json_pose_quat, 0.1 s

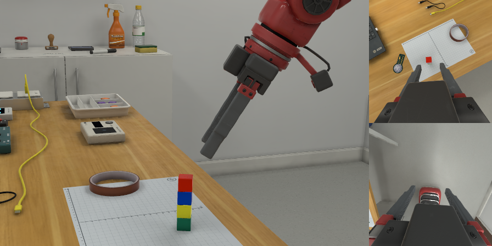R 692 43 371, 0 0 -100, 0 -100 0, 80. L 29 673 129, 19 46 -87, 92 -38 1, 49. Camera -611 932 327, 92 -32 -24, -32 -95 2
{"right": {"position": [0.692, 0.043, 0.371], "rotation": [0.000, 1.000, 0.000, -0.001], "gripper": 0.080}, "left": {"position": [0.029, 0.673, 0.129], "rotation": [0.141, -0.803, -0.538, -0.216], "gripper": 0.049}}

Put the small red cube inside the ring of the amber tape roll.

{"left": {"position": [0.028, 0.678, 0.125], "rotation": [0.146, -0.802, -0.537, -0.214]}}
